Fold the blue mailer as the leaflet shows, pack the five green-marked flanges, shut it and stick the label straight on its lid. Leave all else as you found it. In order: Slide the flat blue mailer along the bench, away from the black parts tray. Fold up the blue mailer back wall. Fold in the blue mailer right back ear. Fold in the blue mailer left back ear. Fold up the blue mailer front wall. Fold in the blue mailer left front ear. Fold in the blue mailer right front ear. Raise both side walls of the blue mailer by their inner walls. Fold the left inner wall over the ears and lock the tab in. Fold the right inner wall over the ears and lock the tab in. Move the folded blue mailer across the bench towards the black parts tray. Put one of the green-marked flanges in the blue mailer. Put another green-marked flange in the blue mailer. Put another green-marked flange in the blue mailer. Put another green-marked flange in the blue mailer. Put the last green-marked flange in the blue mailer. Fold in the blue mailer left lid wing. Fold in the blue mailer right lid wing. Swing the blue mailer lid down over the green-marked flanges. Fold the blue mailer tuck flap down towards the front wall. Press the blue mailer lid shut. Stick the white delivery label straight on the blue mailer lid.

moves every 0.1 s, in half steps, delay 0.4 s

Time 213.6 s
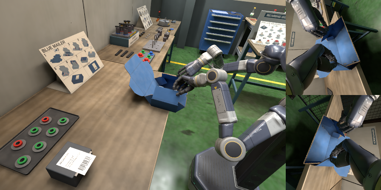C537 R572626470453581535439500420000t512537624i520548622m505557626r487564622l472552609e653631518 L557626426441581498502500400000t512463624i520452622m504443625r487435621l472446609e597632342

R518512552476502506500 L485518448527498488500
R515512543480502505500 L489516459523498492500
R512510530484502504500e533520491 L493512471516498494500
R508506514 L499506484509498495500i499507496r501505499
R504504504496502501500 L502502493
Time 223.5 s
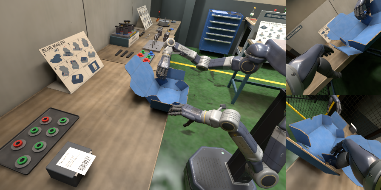C537 R545638489493599488478486403019t515530625i521564626m504564625r487565621l472566610e621620518 L554638392462588528571547448080t515501624i521406625m504406625r487405621l472404607e639660336

Rt500505500i500494500m500494500r500496500l500495499
Rt500501499i500497499m500499499r500494500l500495499
Rt501512495i499493497m500498498r500492500
Rt503524489i499488494m500496497
Rt504531485i499484492m501493496r501496498
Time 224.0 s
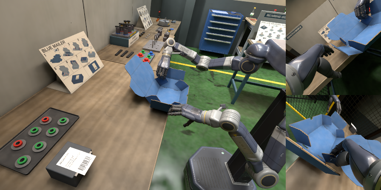C537 R545638489493599488478486403002t515538625i521555626m504556626r487558621l472556610e621620518 L554638392462588528571547448080t515501624i521406625m504406625r487405621l472404607e639660336

Rt504529486r502494498
Rt503528486i496483492
Rr501496498
Rm500495498r501494497
R503498497
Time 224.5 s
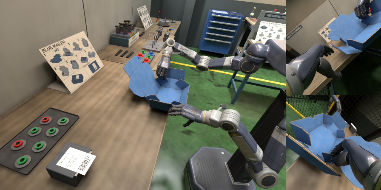C537 R545638489493599488478486403000t516541624i523553626m504553624r487552622l472551609e621620518 L554638392462588528571547448080t515501624i521406625m504406625r487405621l472404607e639660336

R507500496
R513502493500502500500
R520506492500504503500i492484492
R524510491500504506500
R527514491502502509500
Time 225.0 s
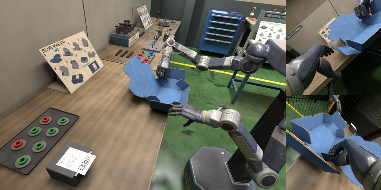C537 R545638489493599488478486403000t518540624i528551625m505552624r488552622l472551609e621621518 L554638392462588528571547448080t515501624i521406625m504406625r487405621l472404607e639660336

R527516491504504510500i501483493m500494497
R524520491504504510500
R523522492502504511500t504527487i500482492
R523524492502504511500t501527487i494480490e537532499
R520526492502504509500
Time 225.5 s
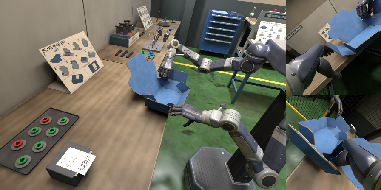C537 R550639486487599488477486404000t514541623i517554625m505553624r488550621l472551609e627626519 L554638392462588528571547448080t515501624i521406625m504406625r487405621l472404607e639660336

R516522494503502506500
R509520498501502504500
hold
Rr501494497l501499500
hold
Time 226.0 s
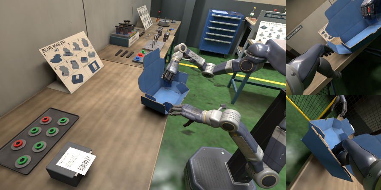C537 R556643484476597492475486404000t516542623i523554626m505553624r488552622l472551609e636635519 L554638392462588528571547448080t515501624i521406625m504406625r487405621l472404607e639659336

R500508503
L501500501
L502504509
L508508517e506502503
L513510532e508506509
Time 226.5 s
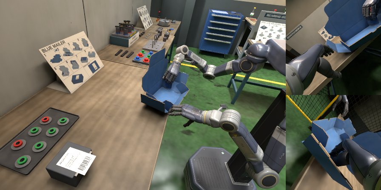C537 R557645483473596493475486404000t515542623i521554626m505553624r488551621l472551609e639638518 L554638391462588528571547448080t515501624i521406625m504406625r487405621l472404607e639659336

L515510543501498501500e508508517
Rt504526488i498480491r501495498l501499499 L519504553503498503500
L520496555503496503500
L520492557503496503500
Ri496479490 L520492557503496503500
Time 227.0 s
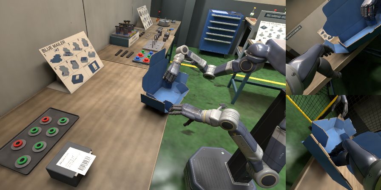C537 R557645483473596493475486404000t515542623i521554626m505553624r488551621l473551609e639638518 L555640395462588528571547448080t515501624i521406625m504406625r487405621l472404607e640660338

L520492557501496504500
L520490557501494504500
L520492555500494506500
L521494552497494508500
L515498540495494507500
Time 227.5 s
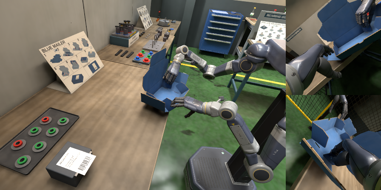C537 R557645483473596493475486404000t516542623i523554626m505553624r488551621l473551608e639638518 L560639410459587529572550452080t515501624i521406625m504406625r487405621l472404607e639662343

L510500526496494504500
L505500512
L503500503499500501500
hold
hold
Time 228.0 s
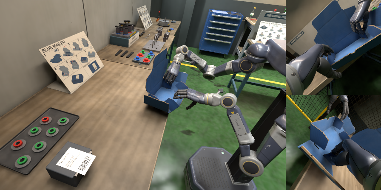C537 R557645483473596493475486404000t516542623i522554626m505553624r488551621l473550608e639638518 L565638424453585525572553455080t515501624i521406625m504406625r487405621l472404607e635661349

hold
Rt503525488m500495498r500495497l499500500
L500498500t500492500i500510500m500508500r500509500l500507502
L497500503499502501500t500488500i500514500m500512500r500513500l500511502
L496500504499504501500t500488500m500512500r500512500l500509502
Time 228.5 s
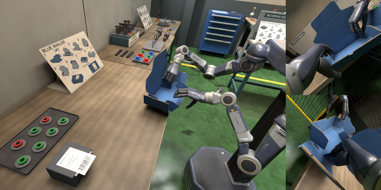C537 R557645483473596493475486404000t516542623i522554626m505553624r488551621l473550608e639638518 L565638426452584523572553455080t515501624i521406625m504406625r487405621l472404607e634661350

L496500504499504501500t500496500m500505500r500505500l500506500
L496500504499504501500t500497500m500503500r500503500
L495500507497506503500t500498500i500502500
L495502507t500492499i500505500m500503499
L497502506499504501500t500499500i500501500m500501500
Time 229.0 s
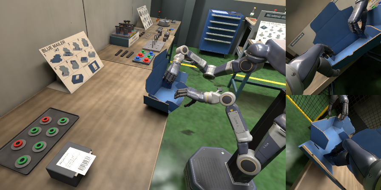C537 R557645483473596493475486404000t516542623i522554626m504553624r487551621l472551609e639638518 L564638427452584523571553453056t515489624i521419625m504418626r487418621l472415609e633661350

Ri497478489l501499500 L497502506499506501500i500498500
L494502505499504501500m500499500
L496502504499504501500t500501500
L498504504497504500500
L499504501496504498500
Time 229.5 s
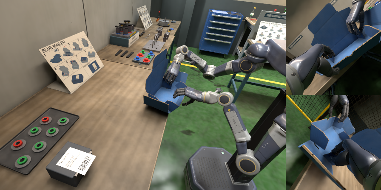C537 R557645483473596493475486404000t516542623i522554626m504553624r487551621l472551609e639638518 L563638429451584523568553449049t515485624i521422625m504420625r487419621l472417609e631660349

L501504501494502497500
L501504499
L501502499499500499500
Le492496494
hold
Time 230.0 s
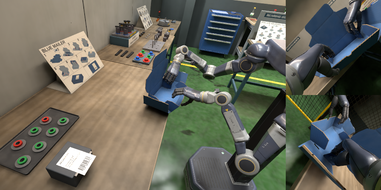C537 R557645483473596493475486404000t516542623i522554626m504553624r487551621l473551609e639638518 L562639430452585523566551445052t515487624i521420625m504420625r487419621l472417609e629659349

Rt503524489
hold
L504496499t500508500i500492500m500492500r500491500l501494501
L507492496t500514500i500486500m500486500r500486500l500487498
L515484489
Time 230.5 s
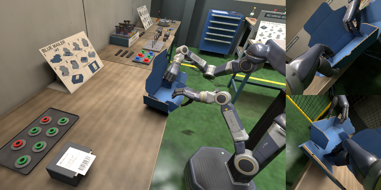C537 R557645483473596493475486404000t516542623i522554626m504553624r487551621l473551609e639638518 L562640430453586521566550444052t515487624i521420625m504420625r487419621l472417609e627658348

L521476478
L523474460
L521474440
L510480425501504499500
L493488416503508494500
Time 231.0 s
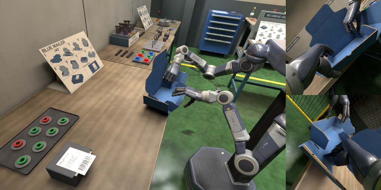C537 R557645483473596493475486404000t515542623i522554626m504553624r487551621l473551609e639638518 L564637428453586522566550444078t515499624i521407625m504407625r487406621l473406608e627658348

L475494414503510492500
L460498415505514490500
L452502416505516490500e496480449
L449504419505514490500
L448506426506512492500
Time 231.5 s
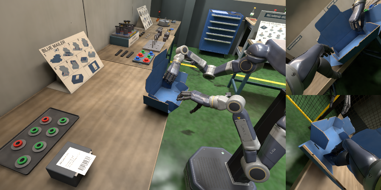C537 R557645483473596493475486404000t515542624i522554626m504553624r487551621l473551609e639638518 L566632410456586525565550443080t515501624i521406625m504406625r487406621l473406607e635660342

L446510436504508496500
L452510451503504497500
L466510469
L479506484
hold
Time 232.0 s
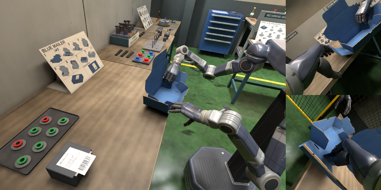C537 R557645483473596493475486404000t515542624i522554626m504553624r487551621l473551609e639638518 L552634388467588534561547437080t515501624i521406625m504406625r487406621l473406607e634655330

hold
hold
hold
hold
L503500500 B500501499
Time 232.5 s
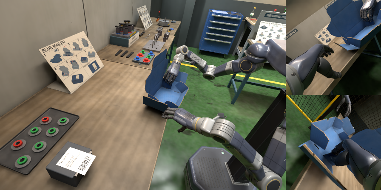C537 R557645483473596493475486404000t515542624i522554626m504553624r487551621l473551609e639638518 L545636382468588535561547437080t515501624i521406625m504406625r487406621l473406607e631653328

R501504504 L506500500 B501503498
R501504504500498500500t503523490i498478489r501496498l500498499 L510500499500498500500 B502505496
L510500499500496500500 B503506493
R499504501500498497500 L511500500500496500500 B504508491
R498504504500496497500 L514500501500496500500 B504510490
R498504504500496500500 L516500499500496500500 B504511489
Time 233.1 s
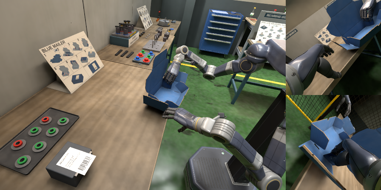C537 R557645483473596493475486404000t515542624i522554626m504553624r487551621l473551609e639638517 L546636382468588535561547436080t515501624i521406625m504406625r487406621l473406607e631653327

R500502503500496500500 L518498499500496500500 B505512488
R501502504499496499500 L521498499500494500500 B506513487
R500502503499494499500 L521500499500494500500 B506514486
R500502503500494500500 L521500499500494500500 B506514485
R498502504500494500500 L523498501500494500500 B506514485
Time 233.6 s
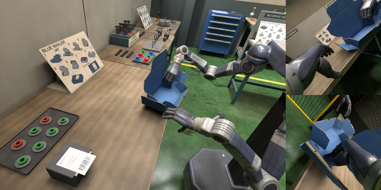C537 R557646484473596493475486404000t515541624i520554626m504553624r488550620l472550608e639637515 L546636382468588535561547437080t515501624i521406625m504406625r487406621l473406607e629655326

R498502504499494499500 L523498501500494500500 B506514485
R498502504500494500500 L520500501500494500500 B506514486
R500502503500496500500r500498499l500499500 L520500501500496500500 B506514486
R500502503500496500500 L520500501499496499500 B505513487
R501502504499496499500 L518500499499496499500 B505512488
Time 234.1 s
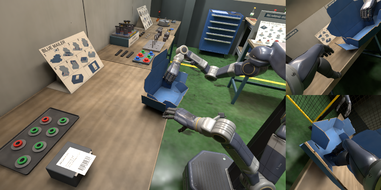C537 R557646484473596493476486404000t515541624i520554626m504553624r488550620l472550608e640636510 L546636382468588535562547437080t515501624i521406625m504406625r487406621l473406607e626658324

R501502504499496499500 L517498501500496500500 B505511489
R500504503500496500500 L514498501500496500500 B504510490
R500502503501496499500 L511500500500496500500 B503508492
L511500500 B502506494
L508500500499498501500 B502504496
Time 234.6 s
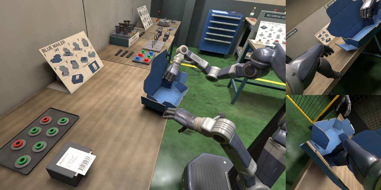C537 R557646484473596493475486404000t515541624i519554626m504553624r487551621l472550609e640634505 L546636382468588534561547437080t515501624i521406625m504406625r487406621l473406607e622660323

B501502497
L503498500500500500500
hold
hold
R501500499500500500500 L496500504
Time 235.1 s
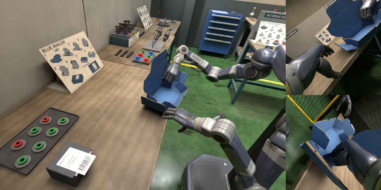C537 R557646484474596494475487404000t515541624i519554626m504553624r487551621l472550609e640633503 L546636382468588534561547436080t515501624i521406625m504406625r487406621l473406607e620662322

L490502512
L479504522500502500500
L472506529500504500500
R500502500 L469506531
L469504531500502503500
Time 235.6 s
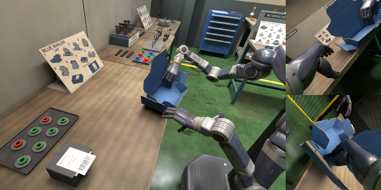C537 R557645484473596494475487404000t515541624i519554626m504553624r487551621l472550609e640634503 L545636383468588534561547436080t515501624i521406625m504406625r487406621l473406607e619661322

R503504500 L476502525500502503500
L487502515500502500500
L495500507
hold
L501500499
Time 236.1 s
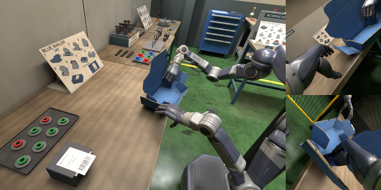C537 R557646484473596494475487404000t515541624i519554626m504553624r487551621l472550609e640633503 L537637391469588535559547435080t515501624i521406625m504406625r487406621l473406607e612659321

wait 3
L504504507
L509508516
L517510530501500501500
L522508542
L528502548501500501500
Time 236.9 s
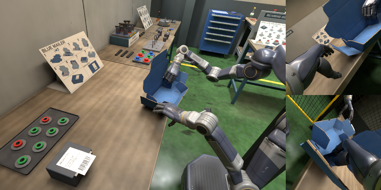C537 R557646484473596494475487404000t515541624i519554626m504553624r487551621l472550609e640634503 L536638392469588535559547434080t515501624i521406625m504406625r487406621l473406607e610658322

L531498551503498503500
Rt503522490r501499500l501498499 L533494551503496503500
L533492551503496503500
L535490552503496503500
L535490552504496504500i501500501
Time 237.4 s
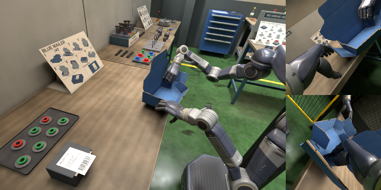C537 R557646484473596494475487404000t515541624i519554626m504553624r487551620l472550609e640634503 L540640401468588535559548435080t515501624i521406625m504406625r487406621l473406607e612660325

L532492549501494507500e488498519
L529496546497492508500
L524498535495494507500
L517500525496496504500
L508500512497498503500i501501500
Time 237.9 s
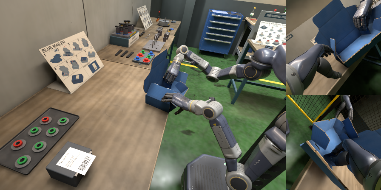C537 R557646484473596494475487404000t515541624i519554626m504553624r488551621l472549608e640634503 L548638415464586537560552439080t515501624i520406625m504406625r487406621l473406607e611661332

hold
Rt502522490i500477488m500496498l501499500
hold
Li501503499m500504500r500505500l500504502
L500502503499502501500i500511499m500512500r500513500l500511502
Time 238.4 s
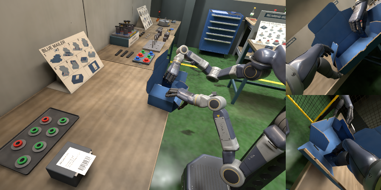C537 R557646484473596494475487404000t515541624i519554626m504553624r488551621l472549608e640634503 L553637424457585532561553441081t514502624i521405626m504406625r487406621l473406607e608660336

L498502504499504501500i500512500m500512500
L497502506499504501500t501494501i500503501m500499500r500503500l500501500
L495502507499504501500t501481501i500506501m500498500
L497502508499506501500t502469499i500511500m500501500
L498502507499506501500t502468497i500514499m500506499
L497502506497504503500t502473495i500518498m500512499r500501500l500502500
